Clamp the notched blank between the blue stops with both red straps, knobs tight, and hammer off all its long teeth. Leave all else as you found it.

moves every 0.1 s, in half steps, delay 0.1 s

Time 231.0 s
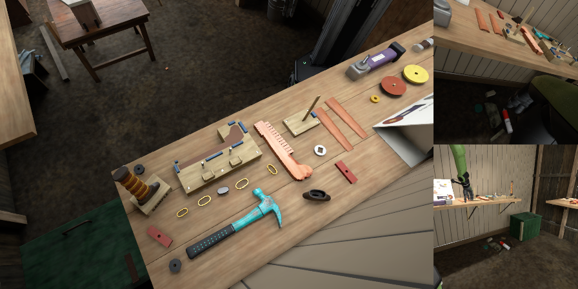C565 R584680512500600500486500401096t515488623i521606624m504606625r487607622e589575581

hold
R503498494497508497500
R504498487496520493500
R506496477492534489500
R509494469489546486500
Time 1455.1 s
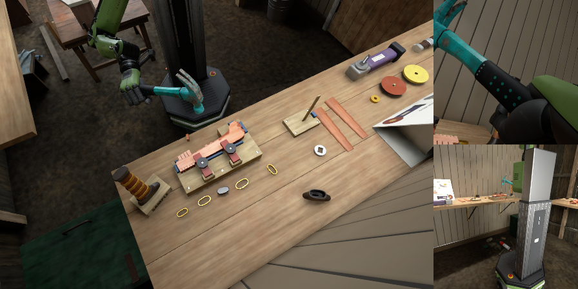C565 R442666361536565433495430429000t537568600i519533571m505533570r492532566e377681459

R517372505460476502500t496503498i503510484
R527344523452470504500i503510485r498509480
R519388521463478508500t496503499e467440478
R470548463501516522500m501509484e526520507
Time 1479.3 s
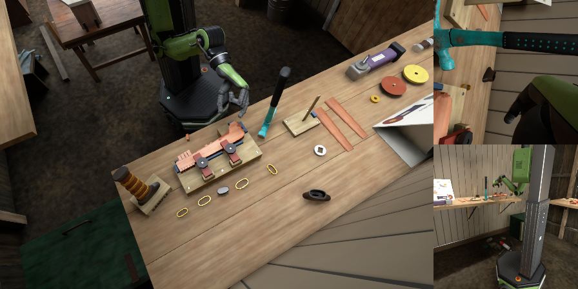C565 R509662348475566429593496463026t515518624i516574625m506543574r490540566e452664432

R466538403534546482500t500498500r500501500
R462538406532548481500m500500501r500500501
R457536411530548479500
R451536420528548479500
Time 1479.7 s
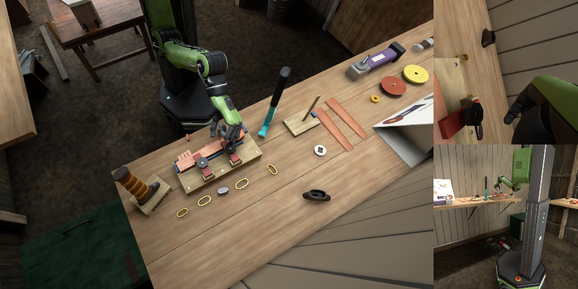C565 R500671330466584458574497433029t515516624i515577625m506544575r490540566e457651421

R451532432524546480500
R458526450519538483500
R471518468512526488500
R486508487505512493500
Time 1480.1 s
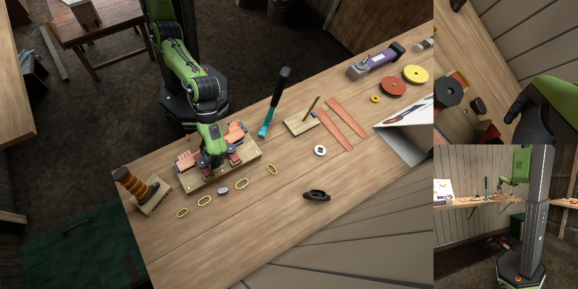C565 R491677319468593480553500415029t515516624i515577625m506544575r490540566e460639413

hold
R502498502500500500500
hold
hold
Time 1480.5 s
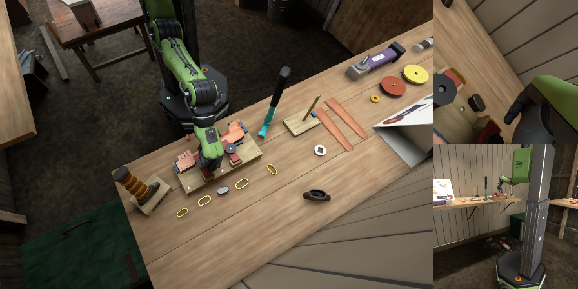C565 R491677319469593481551500414029t515516624i515577625m506544575r490540566e460638413

hold
hold
R500502500
hold
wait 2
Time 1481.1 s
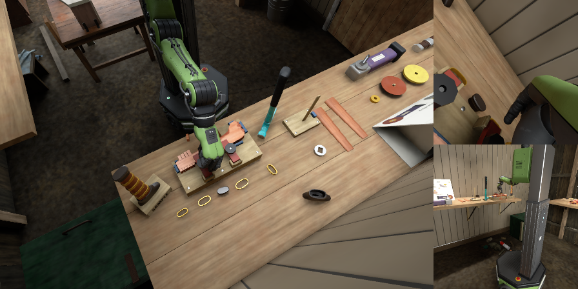C565 R491678319469593481551500414029t515516624i515577625m506544575r490540566e460638413

R489500502497494508500
R481502505492488513500
R485514505489484514500
R493524505492484513500
R500526502495488507500
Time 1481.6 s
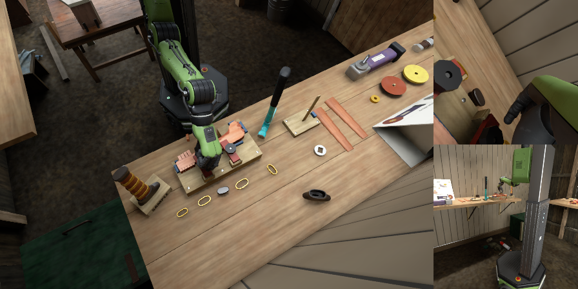C565 R488679319463589473559500419029t515516624i515577625m506544575r490540566e456644415

R502520500t500505500i500496500
Rt500512500i500488500
R500504502t500504500i500496500
Rt501517496i502484496m500500498r500500498
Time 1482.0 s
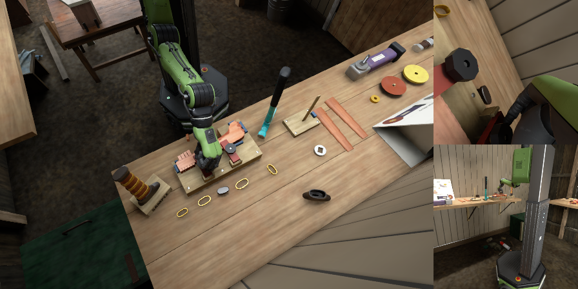C565 R488683319462588471562500421022t515521624i515572626m506544575r490540566e456645416

Rt503532489i505471489m500500497r500500497
Rt505542481i507460480m500500497r500500497
R502500498502504498500m500500497r500500497
R503500496511520486500t504542480i504459479m500500497r500500497
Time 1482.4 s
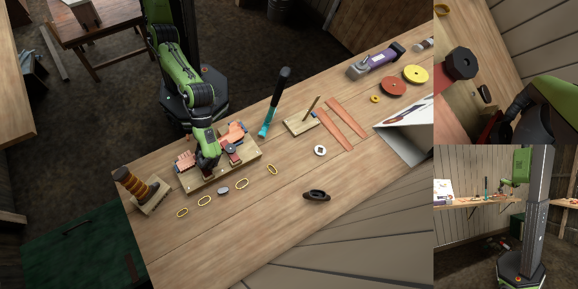C565 R488683319463588471561500421016t516525624i517568625m506544571r490540563e456645415

R499496494517540473500m500500497r500500497
R495496491518550465500i507460480m500500497r500500497
R495496493516554464500
R493496495513556464500t512542481i505463483m500500497r500501497
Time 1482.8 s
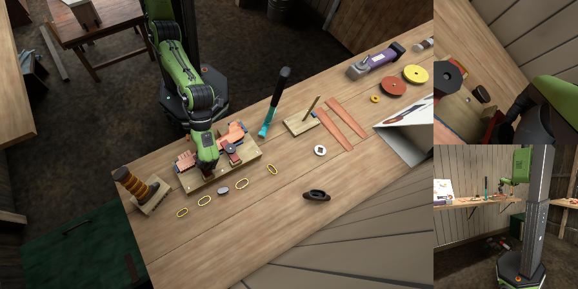C565 R488683319475596490538500407016t508524624i517567624m506544568r490540559e459637412

R489496496509558463500
R486496498504558464500t520541482i505466485m500500497
R488496500502558464500t522539484i503469486r500501499
R487498502498558463500t524537486i503472488m500501498
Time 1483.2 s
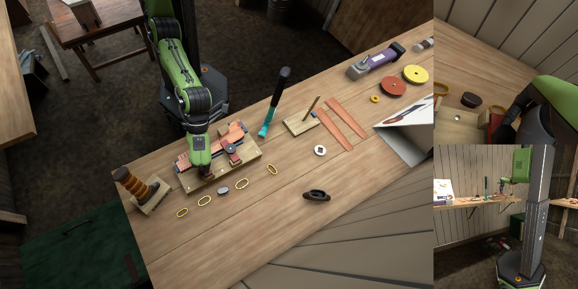C565 R488683319500600499499499400015t502525623i518565624m506544564r490541557e458637411

R487500504494554464500t525535487i502474489r500501499
R489500504496534477500t527533488i503476491r500501499
R491500505499516492500t527531490i503479493
R493500503t526529491
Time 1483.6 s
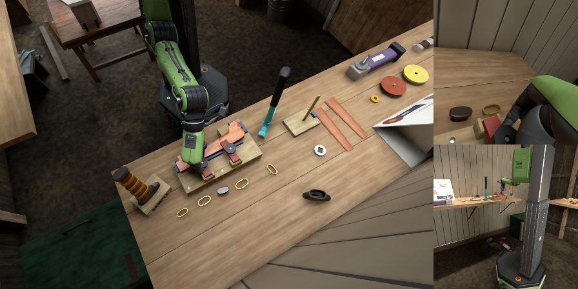C565 R488683319518598494471500404016t502525622i517566625m506545563r490543556e455641413

Rt525532488i500474489
Rt526532489i502475490
Rt526531490i503477492
R491500503t525530491i503479493
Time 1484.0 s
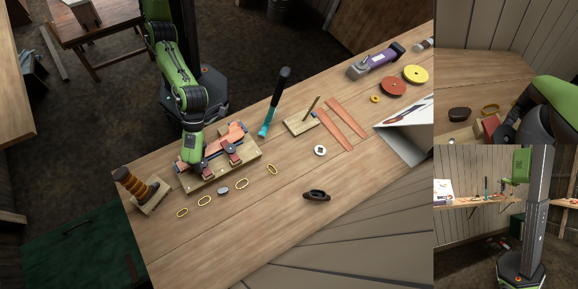C565 R488683319518598494470500404017t504524623i516567625m506545563r490543555e455641413

R491502503t523529490i502478492
R498500500t519529490i503480493
R502500498t518530489i503479493
Rt518539483i505471488
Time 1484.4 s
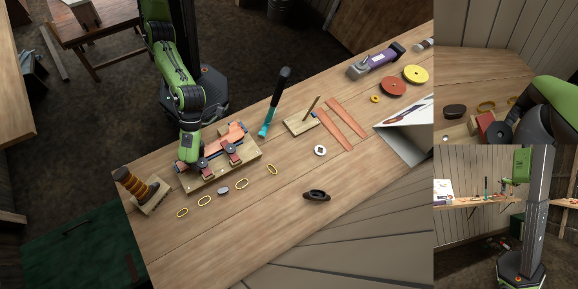C565 R486683319518598495469500405016t512525624i515566624m506545563r490543555e454641413

Rt518540482i506470487
hold
R505500497t511523493i502482494
Rt501502500i501498500
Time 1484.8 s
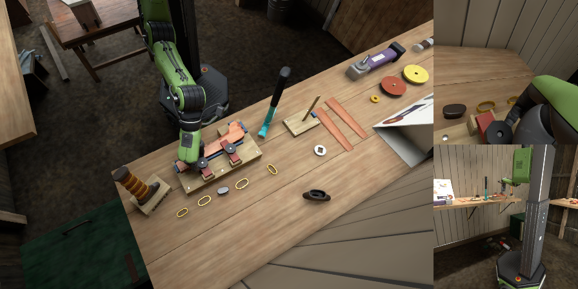C565 R486683320518598495469500405015t512525624i515566624m506545563r490543555e454641413

Rt500499500i501501500
Rt502498500i501503500
Rt502497500i500504500
Rt504494500i500507500m500499502r500499502
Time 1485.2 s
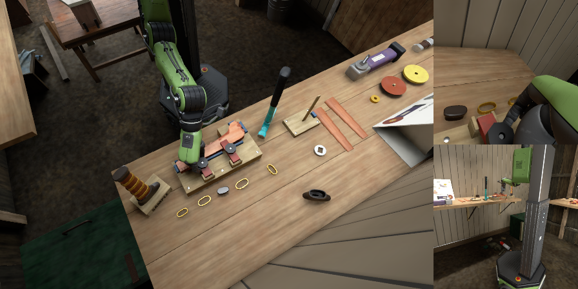C565 R486683319518598494469500405021t510521624i516569625m506545563r490543555e454641413

Rt505493500i499507500m500499506r500499505
R498500500t505495500m500498507r500499506
R498500500500500500500t503499501i500503501m500499507r500499505
Rt501501501m500500505r500499505
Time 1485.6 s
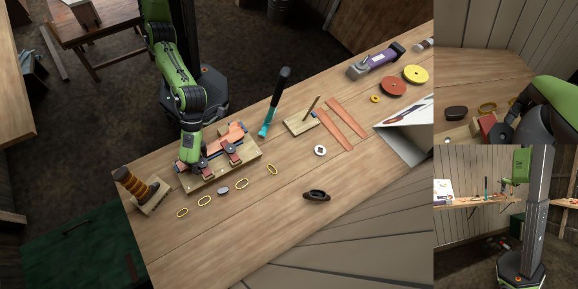C565 R486683319518598494469500405030t515515624i515576625m506543569r490542561e454641413

R500498500501494504500r500499504
R502498500502484511500m500501502
R506490499504480513500
R506476499503488509500r500500501
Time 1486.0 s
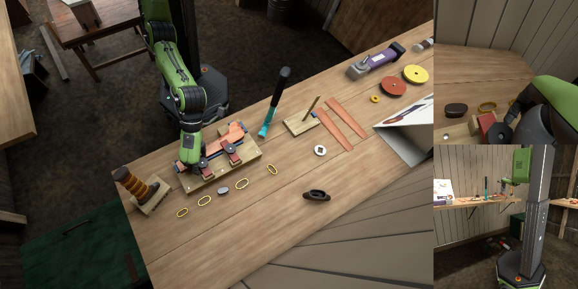C565 R486682319513599497477500403030t515516625i515577626m506544574r490540565e455640412

R502464500501494504500
R500456500501494506500
R507458497497488506500t500494500i500507500
R517470493487482506500
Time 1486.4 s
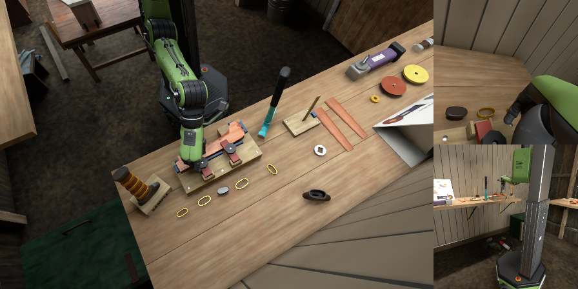C565 R487674319509600497483499402032t515515625i515579626m506544574r490540566e456637411

R532480489475474506500
R543480489466466506500
R550474493462460509500
R551474501459458513500
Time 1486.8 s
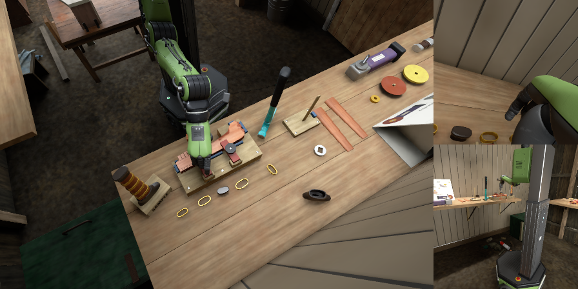C565 R495669316506597477506477403039t515510625i515584626m506544574r490540566e455643414

R548476515459458515500
R546480526460460517500
R542484540462460522500
R535492553461460526500
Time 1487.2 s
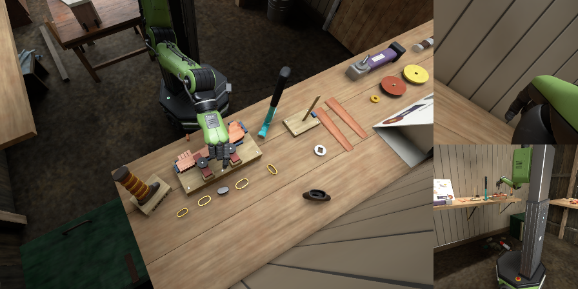C565 R503665318505589455534456417039t515510625i515584626m506544574r490540566e452650418

R529500568463462528500
R520506583466464533500
R514514596469466535500
R508522607471466540500
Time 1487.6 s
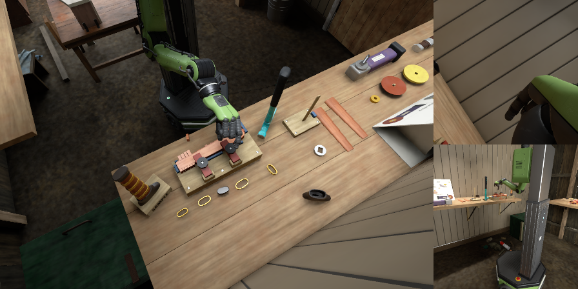C565 R508665335501573432568450447039t515510625i515584626m506544574r490540566e442664430

R503528612473466540500
R503528612472468542500
R508528605469468539500
R517526598467466537500
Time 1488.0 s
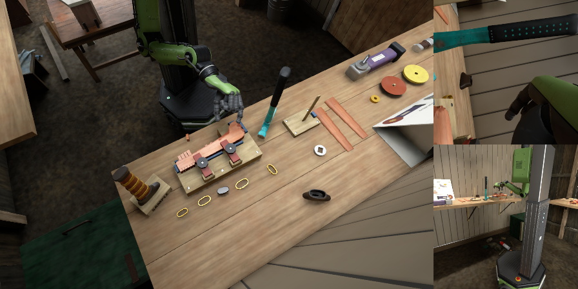C565 R509669357500557418590465476039t515510625i515584626m506544574r490540566e433673444

R530528595464468534500
R542530597462470530500
R553530593465474528500
R563528580466478531500
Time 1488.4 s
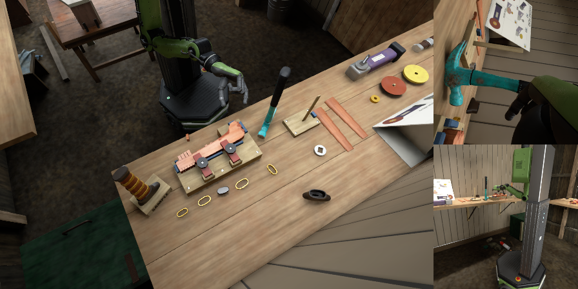C565 R517674376509535407599484504039t515510625i515584626m506544574r490540566e435681463

R578522554470482533500
R598516517475484538500
R603504490481486537500
R589496481487488530500
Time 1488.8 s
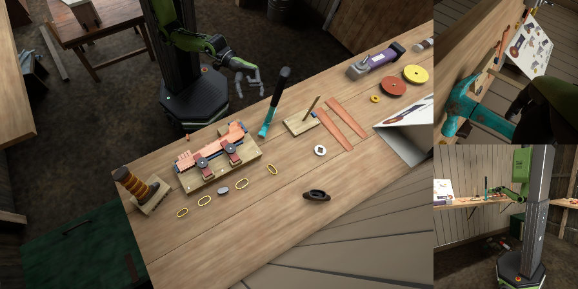C565 R536676381514520403598511516039t515510625i515584626m506544574r490540566e455681471

R559494486493490519500
R529494495
hold
R502500502500500500500
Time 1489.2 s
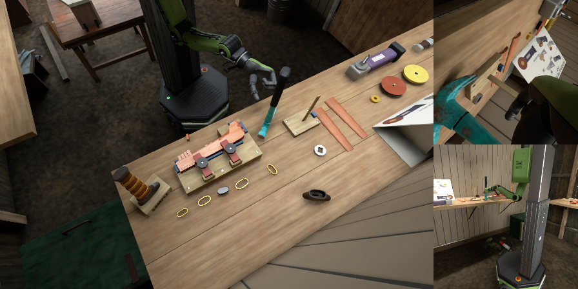C565 R544675379516517403596520520039t515510625i515584626m506544574r490540566e463679468

hold
Rt500499500i500501500m500500501
Rt500495500i501506500m499500510r500499504
Rt500488500i503514500m498512532r499499521
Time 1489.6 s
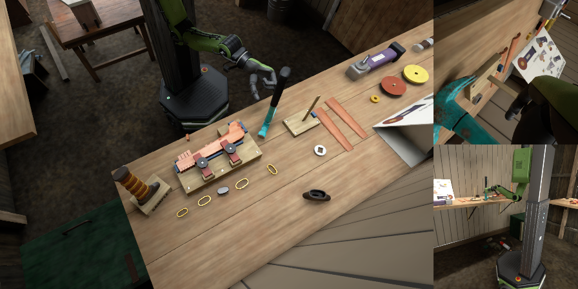C565 R544675379516517403596520520041t515508625i515586626m506543577r490540567e463679468

Rt500482499i505517499m498533545r498523548
Rt500483498i505514498m499554537r497558549
Rm500548518r499559530
Rm500530503r500541506
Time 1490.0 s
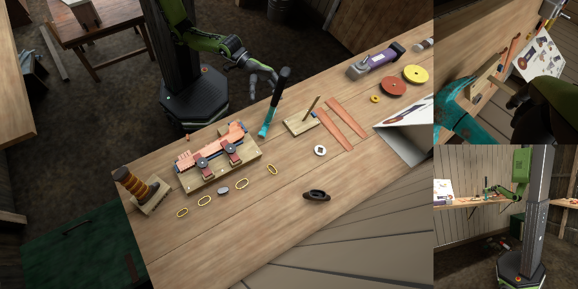C565 R544675379516517403596520520090t515490624i521604625m504586625r488578622e463679468

Rm500513499r500518498
Ri500501500
hold
hold
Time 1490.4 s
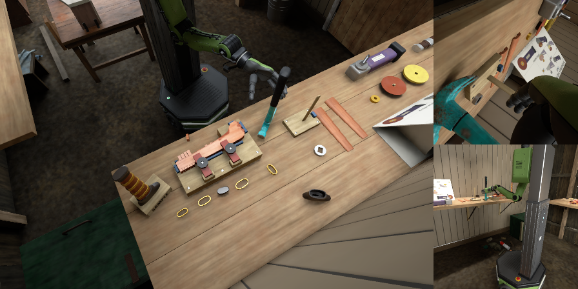C565 R544675379516517403596520520096t515488623i521606624m504606625r488606622e463679468

hold
R504508476499502496500
R509516451497504493500
R510522435497506491500
R511520435498506489500
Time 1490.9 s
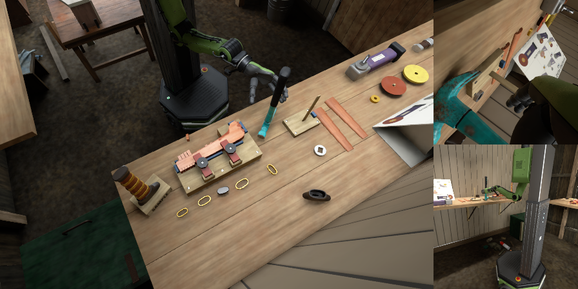C565 R545677373515516402597517517096t515488623i521606624m504607625r488606621e463677462

R508518443497506491500
R506514452499504494500
R503510458499504496500
R503508462
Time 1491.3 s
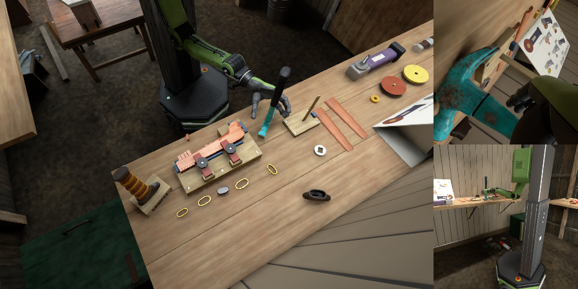C565 R546681361512514402598511513096t515488623i521606624m504607625r488606621e465674454

R502508466500504498500
R501508470
R501504482500502498500
hold
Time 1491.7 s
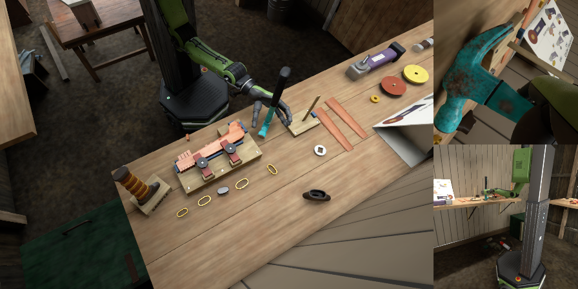C565 R546683354510513401599510511096t515488623i521606624m504607625r488606621e467671450

R500498500
hold
hold
hold
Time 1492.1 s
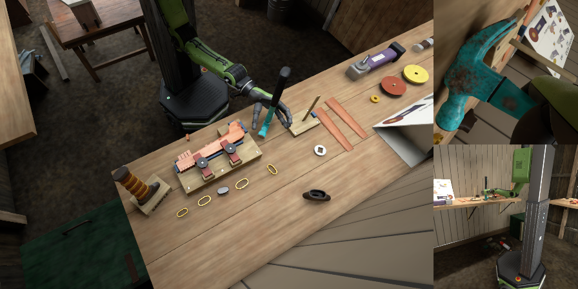C565 R546683354510513401599510511096t515488623i521606624m504607625r488606621e467671450

R502500500
R506500499
hold
hold
R500500500
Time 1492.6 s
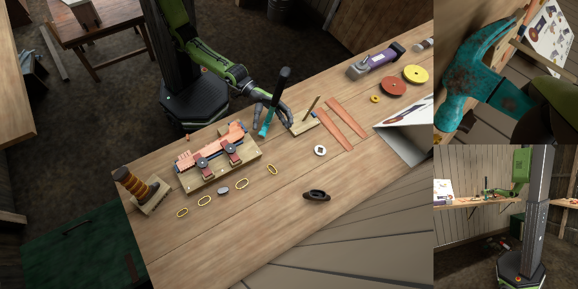C565 R547683353510513401599510511096t515488623i521606624m504607625r488606621e468671449

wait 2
R500500498498500500500
R497502495498500498500
R495502493498500498500
R495502493
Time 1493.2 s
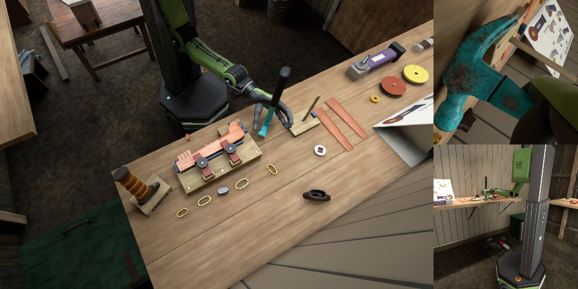C565 R546683352510512401599509511096t515488623i521606624m504607625r488606621e467671449

R497500495500500500500
hold
R500500500
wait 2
Rt507504502i500503499m500501500
Rt537527501i501513494m500510499r500504499
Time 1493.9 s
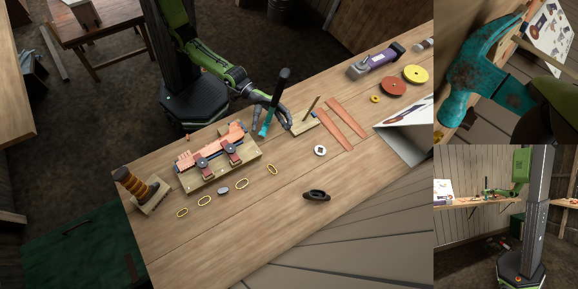C565 R546683352509512401599509511096t515488623i521606624m504607625r488606621e467671448

Rt557557487i503527483m500521495r498514495
Rt549581467i505531477m500538483r497522490
Rt509586453i504523480m500531484r496530481
Rt486565461i502511489m500520485r497520486
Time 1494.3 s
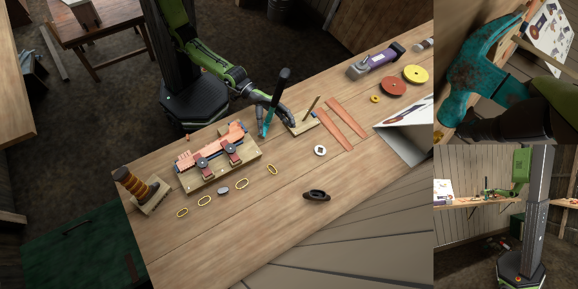C565 R546682352509512401599509511078t572538614i524630611m504631619r486621616e467670448

Rt482533480i501505495m500508491r498511491
Rt487513494i501491507m500502497r499505494
Rt485504506i499452518m500478515r500491507
Rt481493516i496412497m501420518r503442520
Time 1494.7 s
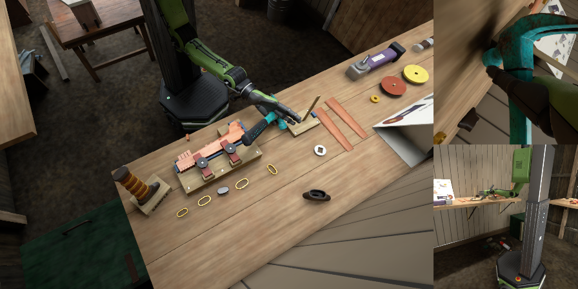C565 R546684352510512401599510511035t575591578i525634608m504650605r483642601e467671449

Rt474482520i497417454m501395479r506402493
Rt468477516i499457445m501422442r507414451
Rt472488507r503458440
R500492500500500498500t477497501i499500490
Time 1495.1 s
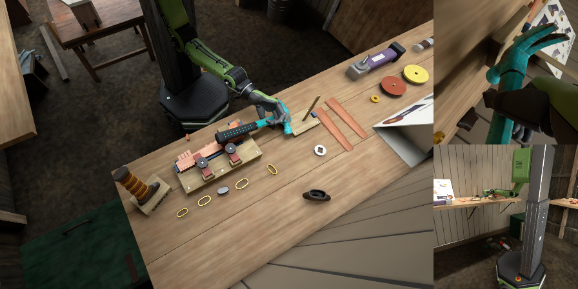C565 R546683352510512401599509511000t551565603i521542571m505540577r489538580e467671448

Rt483503497i499500496m500500493
Rt483508495i499499496r500501497
R501498504t488511492
Rt490513491i500498496
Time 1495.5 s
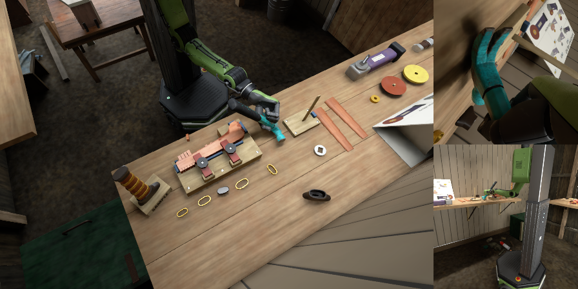C565 R546683351510511401599508511000t543550609i520545565m505540564r490537559e467670448

Rt492515489i500497496
Rt491517489i500497496m500501500
Rt491519488
Rt490520486i501496496
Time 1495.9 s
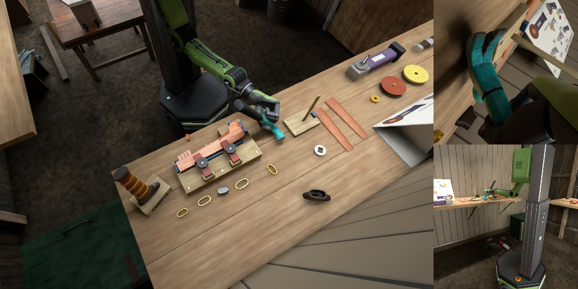C565 R546683351509512401599508510000t543550607i520546563m505540564r490538559e467670448

Rt490522485i501495496
Rt490523485
Rt490524484i501494497
Rt490525483i501493497
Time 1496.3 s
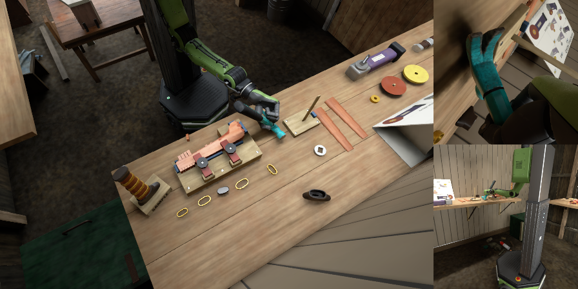C565 R546683352509512401599509511000t543551606i520546561m505541564r490538559e467671448

R502498502499500504500t490527482
R504492503496498510500i501492498
R508488503495498515500
R510484504495496517500i501491498
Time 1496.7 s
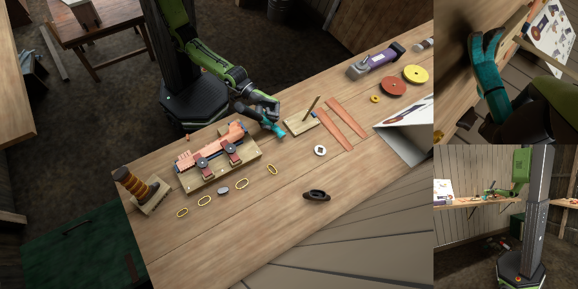C565 R547683352510511401599513511000t544551606i521545561m505541564r490538559e468670448

R509482504493496517500
R509484506493496517500
R511488506495496519500i501491499
R511490506495494519500i501491501
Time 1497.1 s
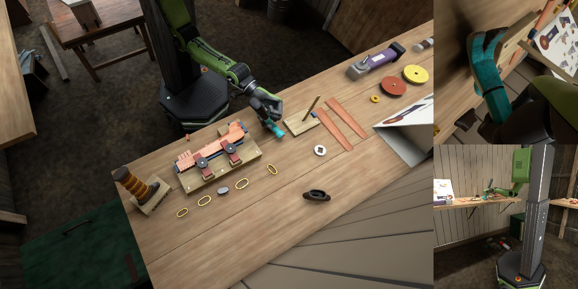C565 R548681352511508401596526513000t544551606i521543559m505541564r490538559e470669448

R511492506495494517500
R511492508497494518500t487528482i501491502
R511492508497494518500
R511492508495494517500i501491503
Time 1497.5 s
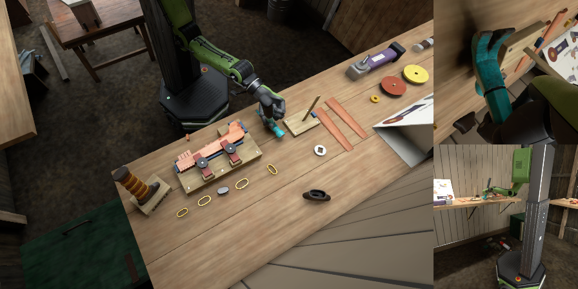C565 R550680353514506401591538515000t545551607i521542559m505541564r490538559e472669448

R511492508495494517500
R511494508497494518500t486529482i501492503
R511494508497492518500
R511498508497492518500
